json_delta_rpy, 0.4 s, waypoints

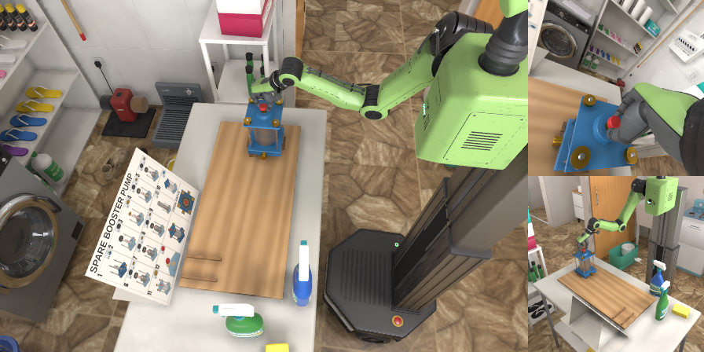R 566 -280 228, 0 -3 -100, 93 -36 1, 11, tips 15 29 124, 15 66 125, 7 45 63, -11 43 55. Base. Camera 342 589 1169, 15 -52 -84, -98 -18 -7

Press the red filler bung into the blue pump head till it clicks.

{"arm": {"position": {"x": 0.0, "y": 0.0, "z": -10.3}, "rotation": {"roll": 0.2, "pitch": 0.5, "yaw": 0.5}, "grip": 0.00, "thumb": {"thumb_x": 2.3, "thumb_y": 18.5, "thumb_z": -5.4}, "index": {"index_x": 3.2, "index_y": -16.8, "index_z": -4.8}, "middle": {"middle_x": 0.0, "middle_y": 0.1, "middle_z": 0.0}, "ring": {"ring_x": 0.0, "ring_y": 0.0, "ring_z": -0.1}}}
